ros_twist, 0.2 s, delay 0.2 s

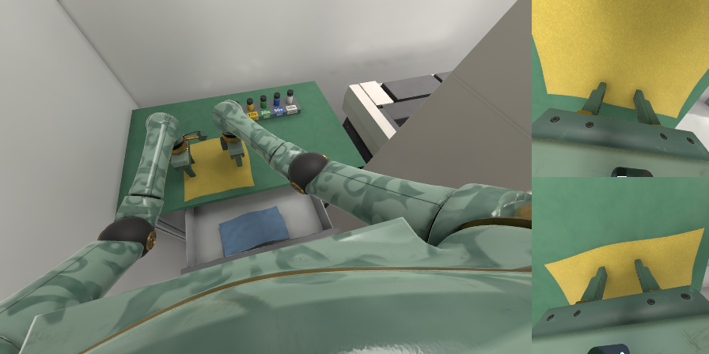R 540 -7 783, 0 0 -100, -100 0 0, 50. L 536 171 783, 0 1 -100, -100 -1 0, 50. Base. Camera 129 -16 1352, 46 -12 -88, -24 -97 0

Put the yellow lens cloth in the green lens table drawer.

right_twist: {linear: {x: -0.004, y: 0.002, z: -0.001}, angular: {x: 0.00, y: 0.00, z: 0.00}}
right_gripper: {position: 0.047}
left_twist: {linear: {x: 0.004, y: 0.003, z: 0.000}, angular: {x: 0.01, y: -0.02, z: 0.00}}
left_gripper: {position: 0.047}
cmd_vel: {linear: {x: 0.000, y: 0.000}, angular: {z: 0.00}}
